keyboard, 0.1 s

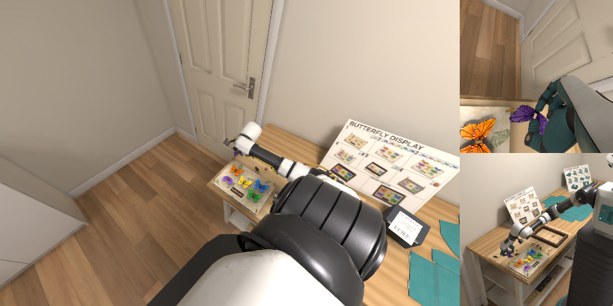R 52 641 567, 10 99 -8, -36 11 93, 6, tips 18 32 107, 18 61 108, 7 45 64, -11 42 58, -22 42 52. Base. Head -46 49. Camera 739, 0 75 66, 100 0 0

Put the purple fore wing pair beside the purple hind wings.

> a7 r2 s4 k1 q6 x6
